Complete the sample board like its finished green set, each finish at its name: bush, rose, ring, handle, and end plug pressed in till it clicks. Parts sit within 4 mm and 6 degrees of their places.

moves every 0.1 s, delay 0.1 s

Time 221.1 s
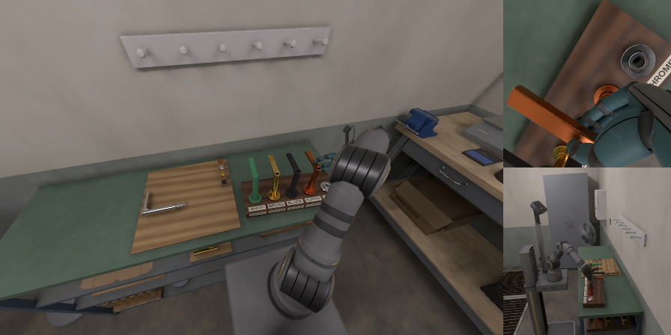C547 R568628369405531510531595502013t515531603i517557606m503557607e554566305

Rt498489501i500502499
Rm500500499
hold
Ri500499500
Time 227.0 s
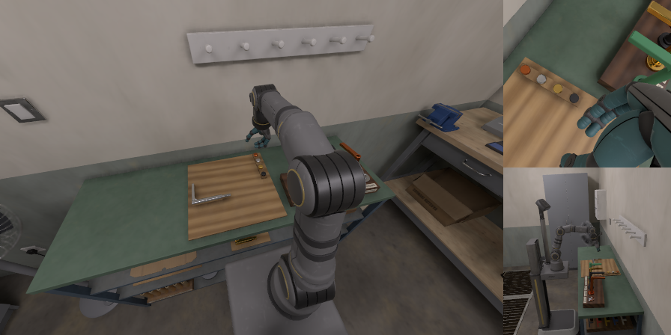C548 R499607378439577518579560515030t513518604i517560605m504561605e525553286

R443503509503499490500
R434506508503499488500
R431509506503499488500
R431515501504498487500
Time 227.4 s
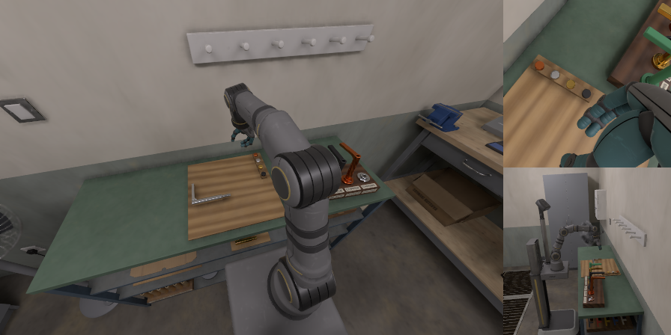C548 R483608380447583519585551517030t513518604i517560605m504561605e518556293

R433521495504498486500
R437529488504498486500
R442536482504499486500
R450542475504499486500
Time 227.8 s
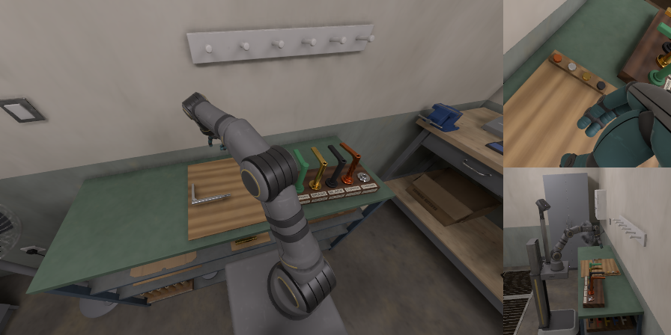C548 R461614379460590521591536520030t513518604i517560605m504561605e505564300

R457547470504498487500
R464549467504498487500
R468551465503498488500
R470552464503499488500
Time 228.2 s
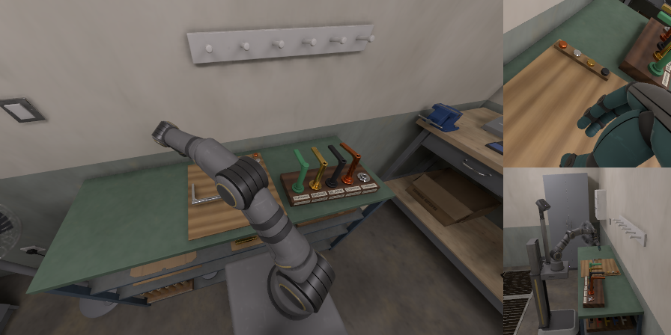C548 R446629371475594524595520523030t513518604i517560605m504561605e492572300

R471552464503499488500
R474551467503499489500
R478549472502499490500
R486542481
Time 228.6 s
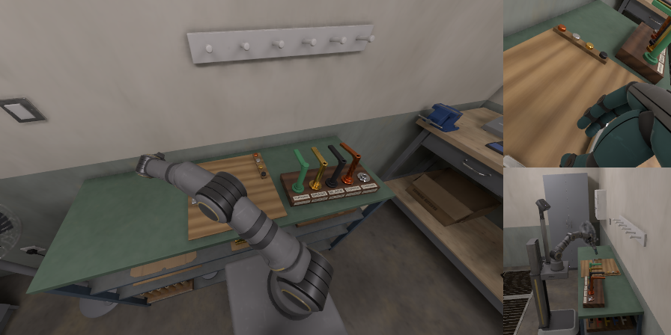C548 R436647359488596527597506524030t513518604i517560605m504561605e481581297

R492534489
R497521495
R499510499500499500500
hold
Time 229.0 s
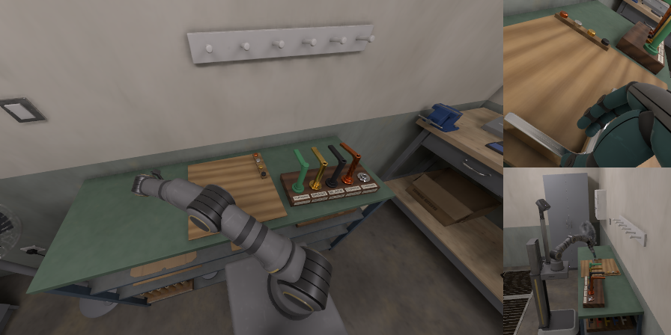C548 R432659354493596528597500525030t513518604i517560605m504561605e476590296

R501500500
hold
hold
hold
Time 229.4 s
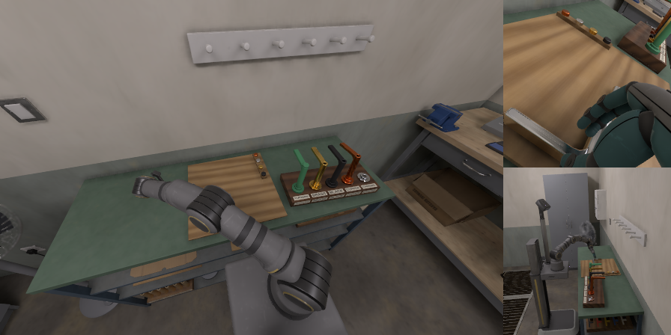C548 R432660354493596528597500526030t513518604i517560605m504561605e476590296

hold
R501508500500501500500t500502500i501497500m500498500
R502516500t500504500i501495500m500495500
R502521500500501500500i500495500
R502520500t500503500i500494500m499495500
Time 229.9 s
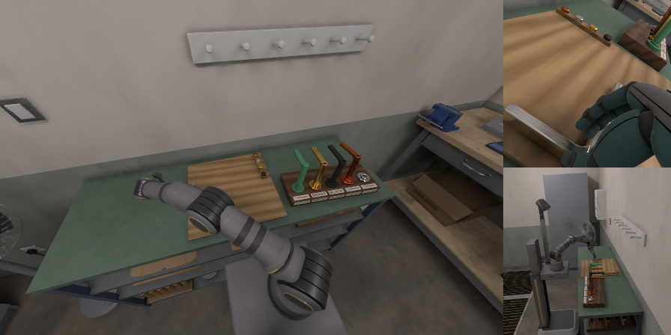C548 R432663354493596528597500525024t513520604i518557605m504558605e475591296

R501515500t500503500i500494500m499495500
R501511500t500503500i500494500m500495500
Rt500503500i500494500m500495500
Rt500503500i500494500m500495500
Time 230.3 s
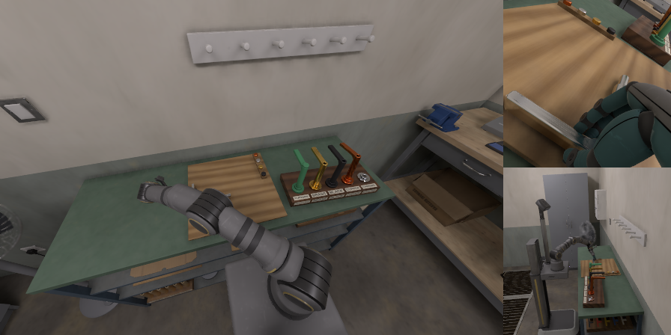C548 R432668354493596528597500525015t513524604i518550606m504552605e474594297

Rt500503500i500499499m500495500
Rt500504500i500500499m500495500
Rt500499500m500494499
Rt500504499i499494499m500498499
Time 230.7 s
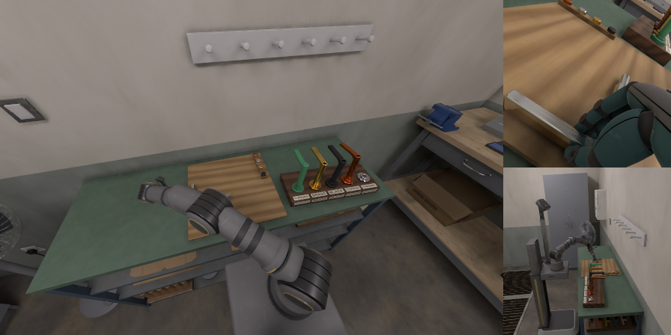C548 R432668354493596528597499525010t513526604i518549605m504549606e474594297

Rt501512496i499488496m500495497
Rt502521492i499484494m500493496
Rt502522492m500492496
Ri499485493
hold
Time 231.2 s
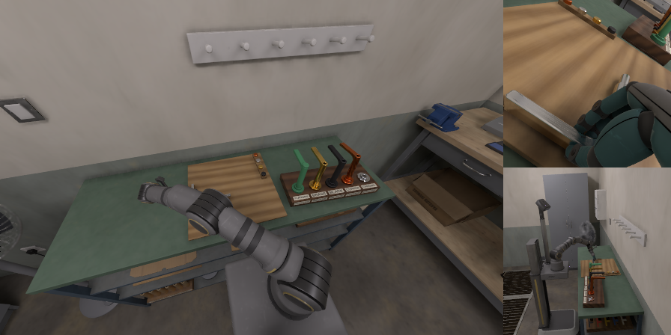C548 R432669354493596528597499525007t513527604i519547605m504548605e474594297

hold
R500500500t503521491i496491496
hold
hold
Rt502521492
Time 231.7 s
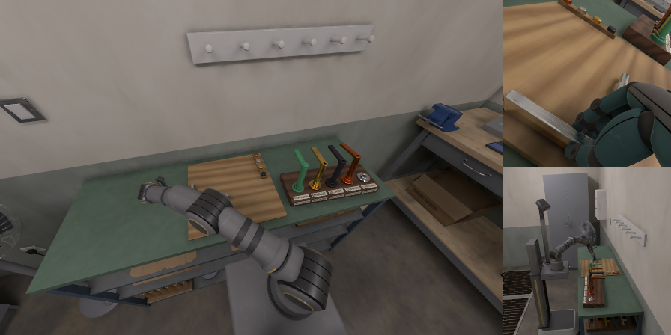C548 R432669354493596528597500525007t513528604i521547605m504548605e474594297

Rt502520492i497489496
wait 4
R501497500499501503500
R502493501498501507500
R504487501497501511500
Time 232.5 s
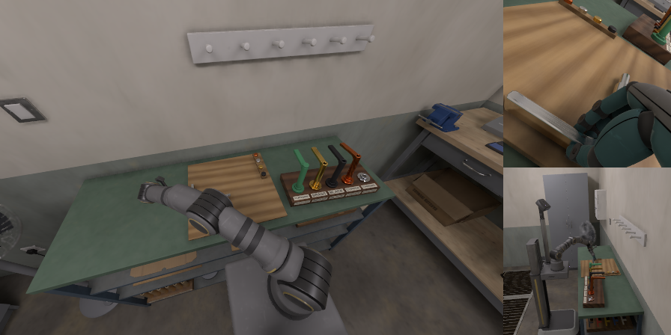C548 R432668354492596528597501524007t513528604i519548606m504548605e474594297

R506480502497500514500e522464505
R508474502496500517500
R511469503495500520500
R514466504494500522500
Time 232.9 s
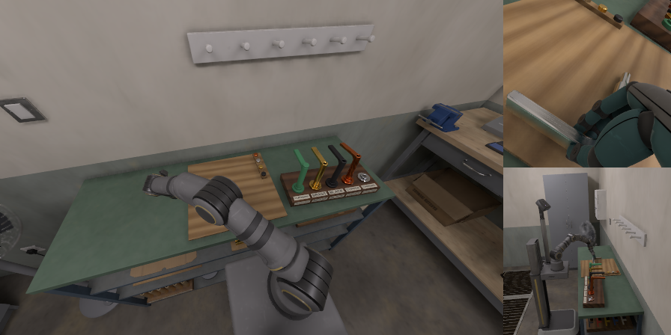C548 R433663354477594524595518524007t512528604i519548606m504548605e480584298

R517466504494500523500
R519467505494501523500
R521469506494501523500
R523470506493501523500
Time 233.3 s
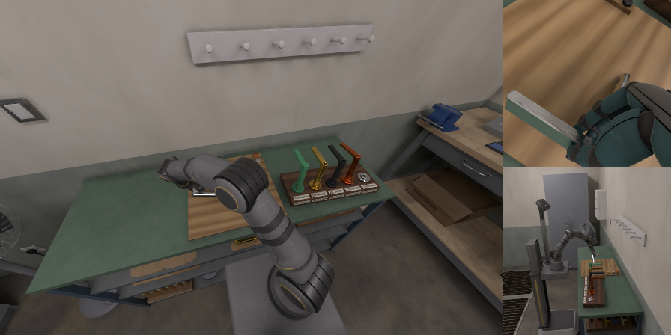C548 R438652355453586518587543522007t512528604i519548606m504548606e494569298

R525472507494501524500
R526473507494501524500
R528475508494501524500
R530474509494502523500
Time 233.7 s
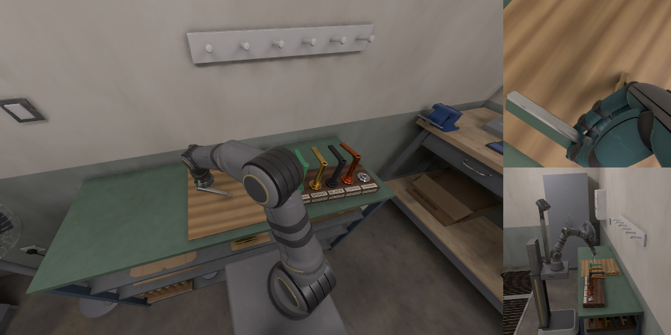C548 R444643357431571514573567517007t512528604i519548606m504549606e508560295

R531474509495502523500
R532471509495502524500
R532469509495501524500
R533465509495501524500
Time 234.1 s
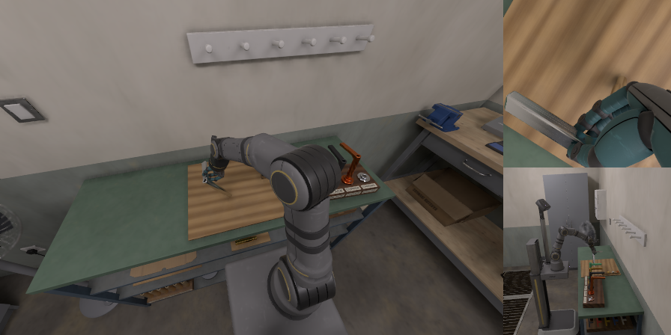C548 R454634359415551512553584511007t512529603i519549606m504549606e519555291

R534462509495501524500
R534457509495501524500
R535454508495501524500
R534454507496501523500
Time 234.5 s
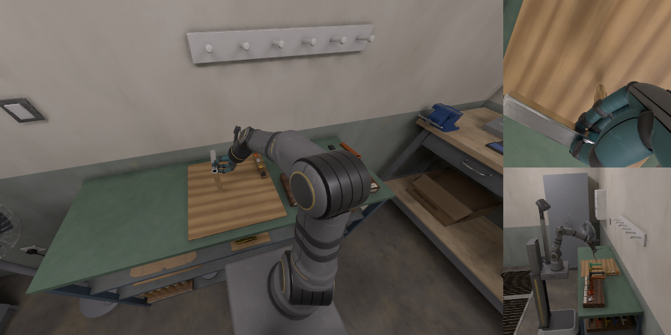C548 R464621362405528511528596505007t512533602i519551607m504552607e526552286

R531455506496501521500
R526460505497501517500
R522464504497500514500
R519466502498499508500
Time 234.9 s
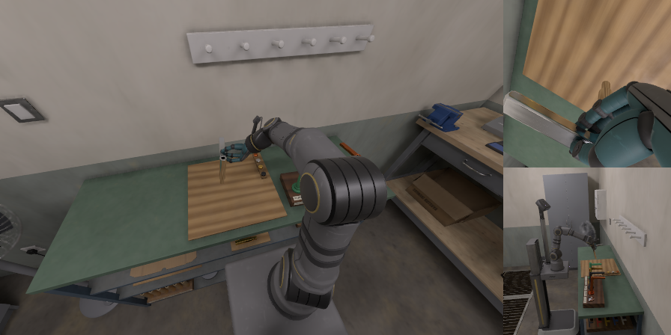C548 R474606364401506512506600501007t512532602i519551607m504552607e529551282

R519464501499498504500
R520457500500497500500
R523452500500496498500
R527450501499496497500
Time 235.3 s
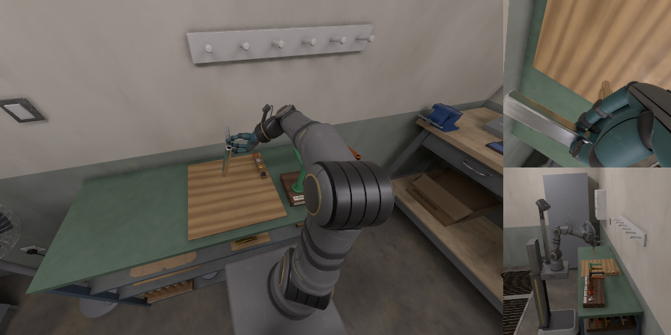C548 R480594364400502510502600500007t512532602i519551607m504552607e529551280

R530452503499496497500
R532458505500498498500
R534465508501501499500
R540471512502506499500
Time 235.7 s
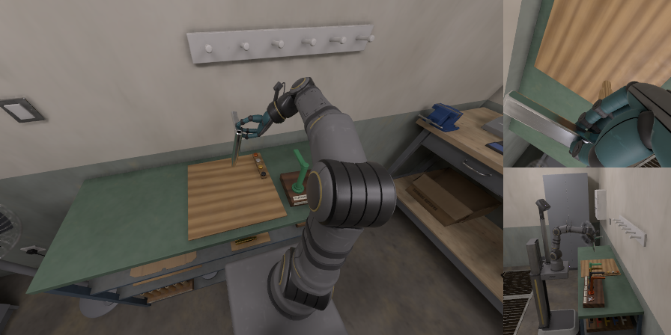C548 R490579365400506506506600500007t512532602i519551607m504552607e530551281

R546475516502509499500
R554479520503512499500
R558482523503513499500
R558485523503513499500
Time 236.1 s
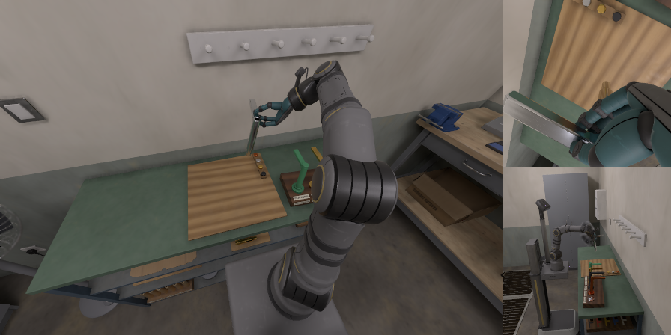C548 R506571371402507517508600502007t512532602i519551607m504552607e533552283

R555486522503512500500
R548488519503510500500
R540489516502509500500
R531491513502507500500
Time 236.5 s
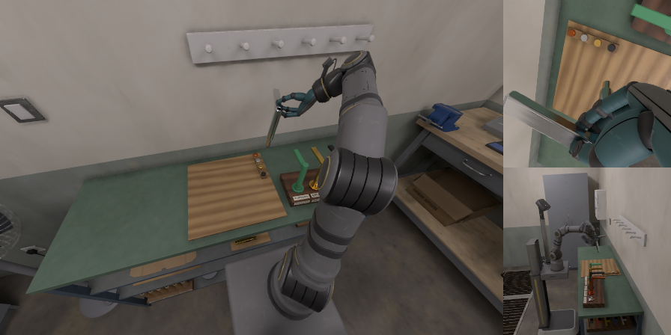C548 R523567378405507529509599505007t512532602i519551607m504552607e537554288

R522493509501505500500
R513496505501503500500
hold
R502498501
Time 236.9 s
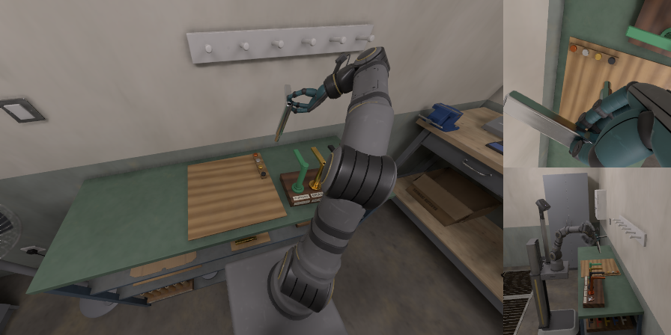C548 R530565381407507535510599505007t512532602i519551607m504552607e540555291

hold
hold
hold
hold
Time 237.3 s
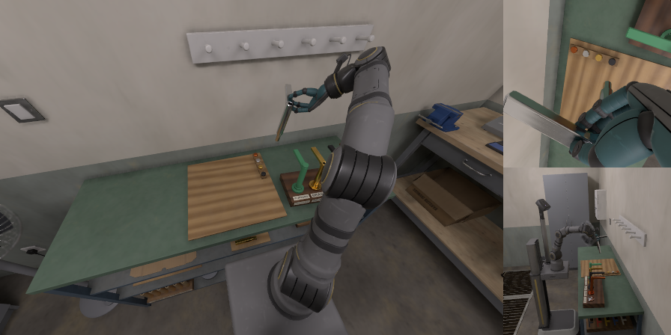C548 R531565381407507535510599506007t512532602i519551607m504552607e540555291

hold
R499498499
hold
hold
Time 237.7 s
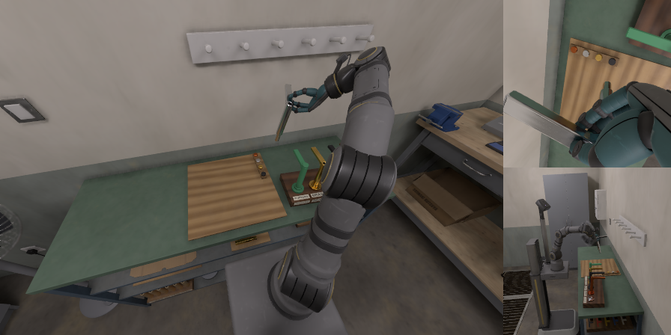C548 R531565381407507535510599506007t512532602i519551607m504552607e540555291

hold
hold
B500497500
B500489500
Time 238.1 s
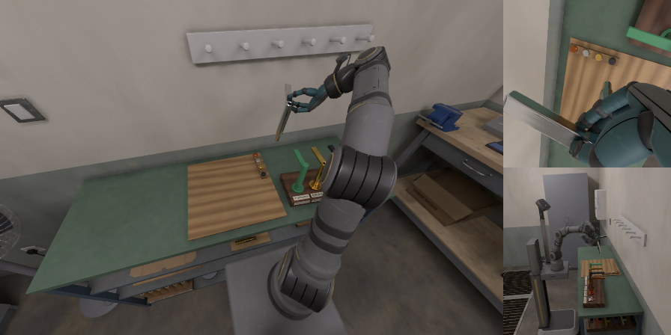C548 R530565381407507535510599506007t512532602i519551607m504552607e540555291

R501499500 B500477501
B500465501
B500455501
B500447501
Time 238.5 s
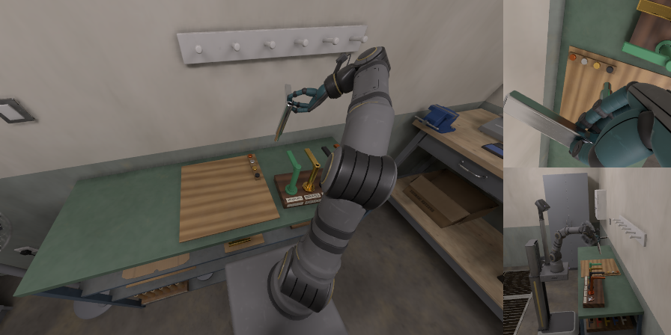C548 R539562381406507535510599506007t512532602i519551607m504552607e547552291

B500441502
B500436502
B500434502
B500436502
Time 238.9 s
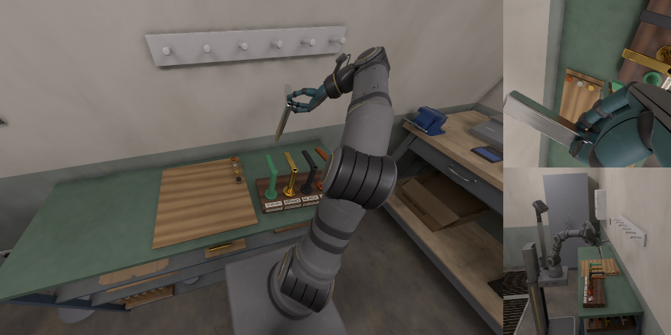C548 R534564378406507535510599506007t512532602i519551607m504552607e541554287

B500440502
B500445501
B500452501
B500462501
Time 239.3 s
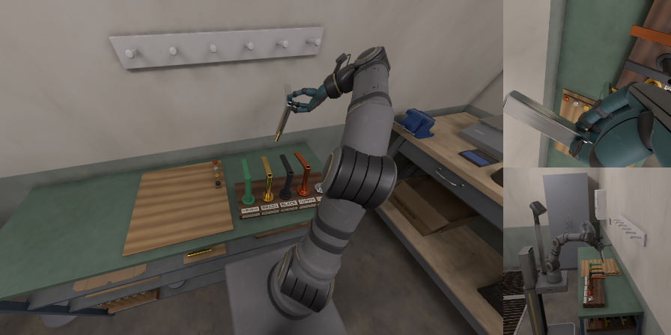C548 R535566380406507534510599506007t512532602i519551607m504552607e542556289

B500474501
B500486501
hold
hold
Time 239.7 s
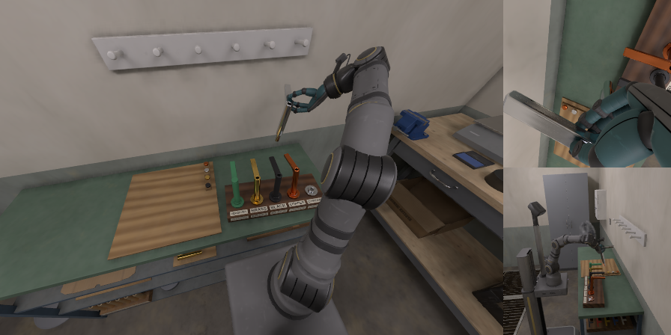C548 R531559385406507534510599506007t512532602i519551607m504552607e541549295

hold
hold
hold
hold
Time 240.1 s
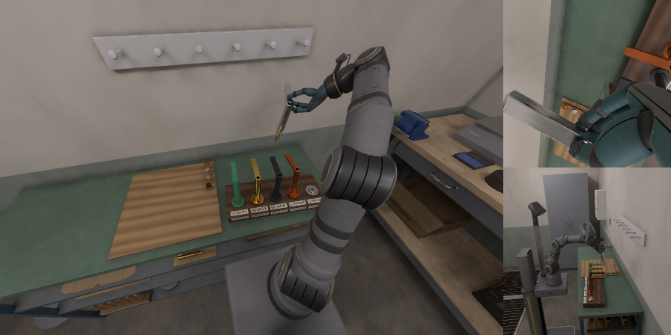C546 R533557389407507535510599506007t512532602i519551607m504552607e542547299

hold
R509501499499499500500
R520505498499498499500
R533509497498497499500
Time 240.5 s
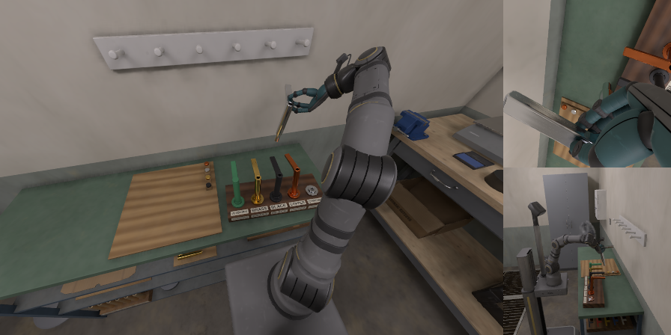C546 R534557389407507535510599505007t512532602i519551607m504552607e543547299

R542513495498497498500
R549518493497496498500
R553525490496495497500
R552534487496493497500
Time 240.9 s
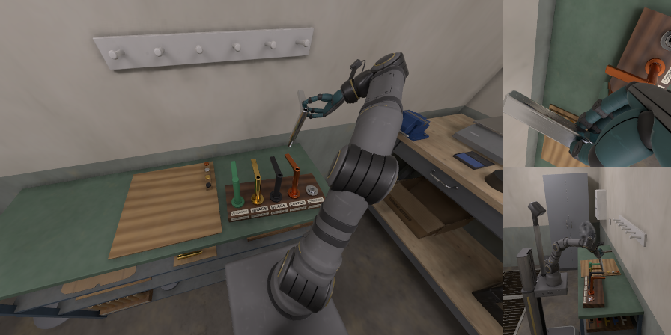C546 R548562387405511531512599503007t512532602i519551607m504552607e548550303

R547541484496493497500
R538549481496493497500
R529554478496493496500
R522557477496494496500
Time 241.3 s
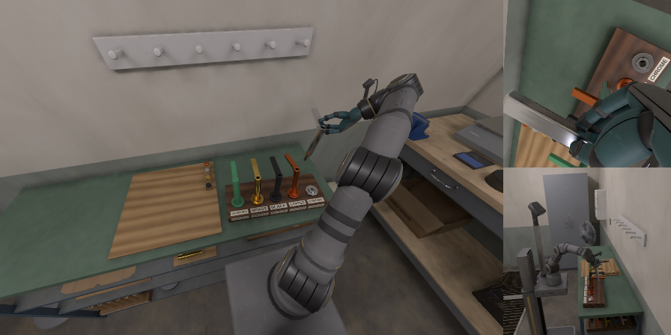C547 R563577381404515523516599499007t512532602i519551607m504552607e555555307

R517555478496494496500
R513550483
R509543488498497498500
R505533494
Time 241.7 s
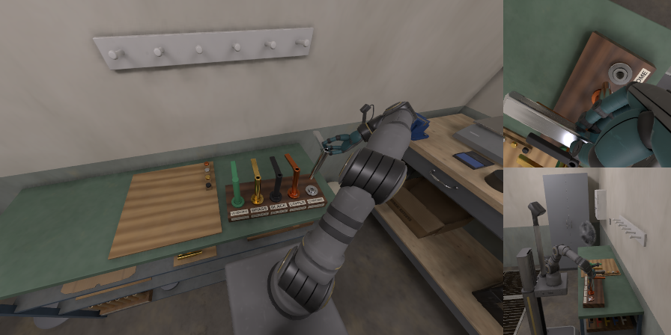C546 R569595374403519517519598497007t512532602i519551607m504552607e556555306

R503524497
R502514499
R501506499499500500500
hold
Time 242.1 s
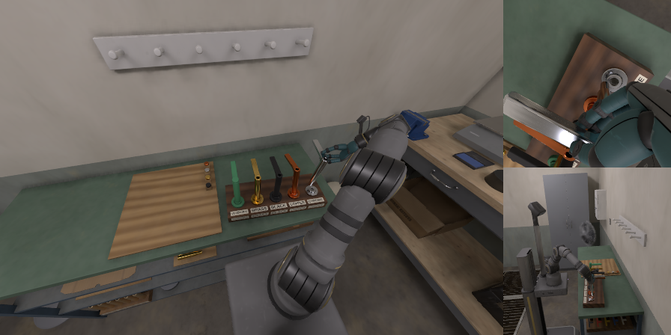C546 R570603373403520516520598497007t512532602i519551607m504552607e557556307

hold
hold
R499500500498499498500
R499501501497498497500
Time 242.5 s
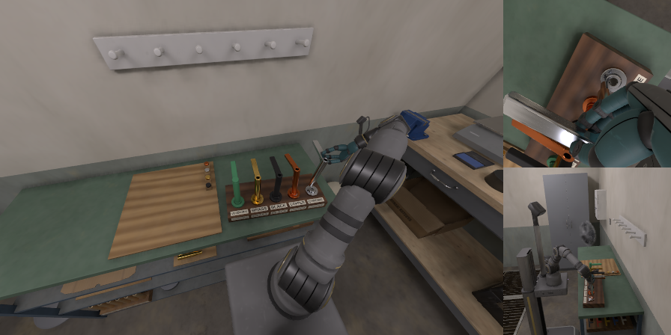C546 R570604373403520515520598496007t512532602i519551607m504552607e557556307

R499502501495498496500
R499503501495498496500
R499503501495498496500
R499503500495498496500
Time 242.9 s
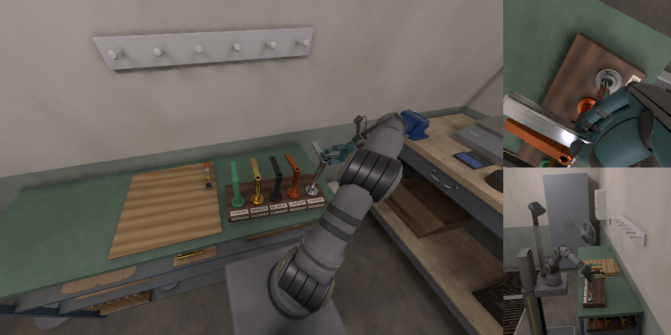C546 R570605373404525512524597492007t512532602i519551607m504552607e557557308

R500501500496498497500
hold
R500499500
hold
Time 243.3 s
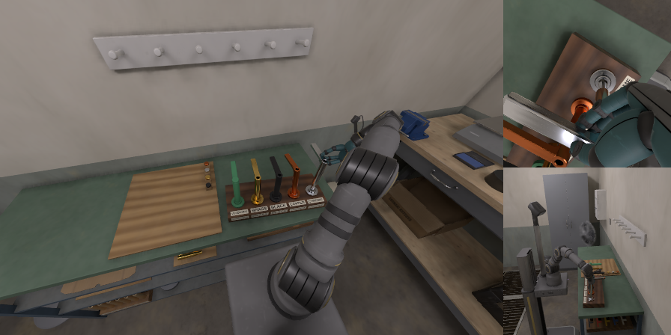C546 R570606373405528509527595488007t512532602i519551607m504553607e557557309

hold
hold
R499499500499501500500
R499501500
R499502500
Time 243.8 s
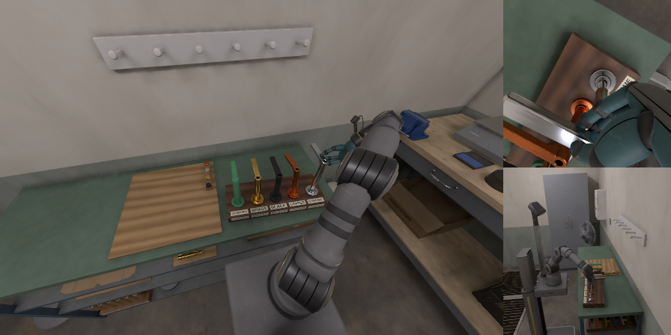C546 R570606373405528509527595488007t512532602i519551607m504553607e557558310

R500503499
R500504499
R500505499
R500504500
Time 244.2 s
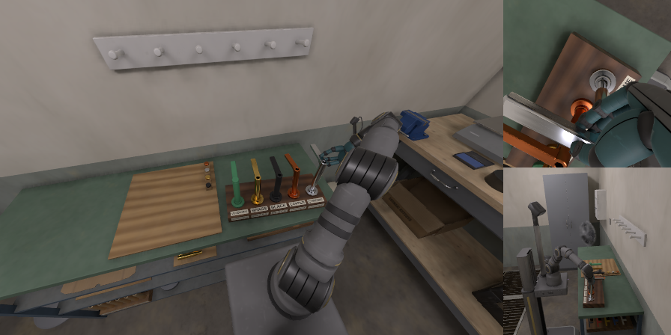C546 R570608373405529510527595488007t512532602i519551607m504553607e557558310

R500503500
hold
hold
hold
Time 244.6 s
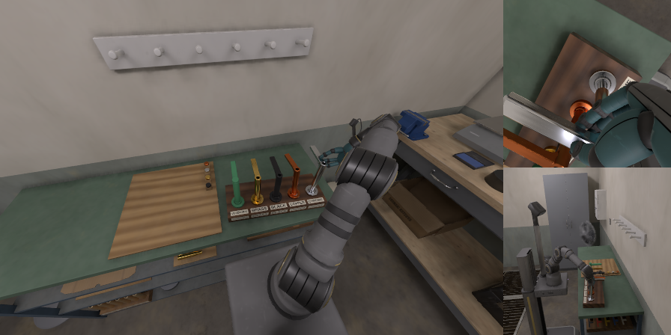C546 R570609373405529510527595488007t512532602i519551607m504553607e557558310

hold
R500500500
R500502500
R500505499
R500506499
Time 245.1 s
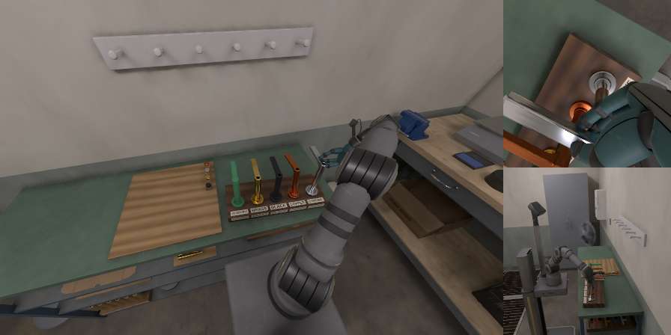C546 R570610373405529510527595488007t512532602i519551607m504553607e557558310

R500508499500499499500
R500510499
R499512499
R499512499
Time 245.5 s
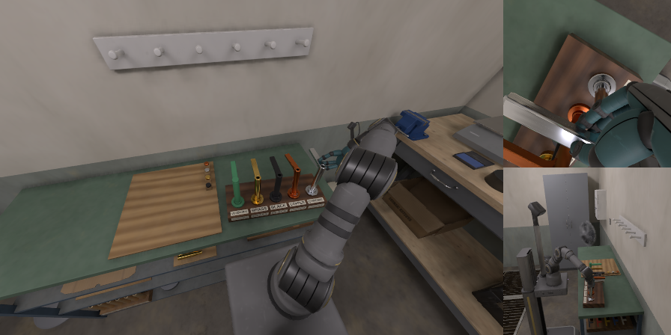C546 R570613373405529509528595488007t512532602i519551607m504553607e557558310

R500510500
R500507500
R500504500
hold
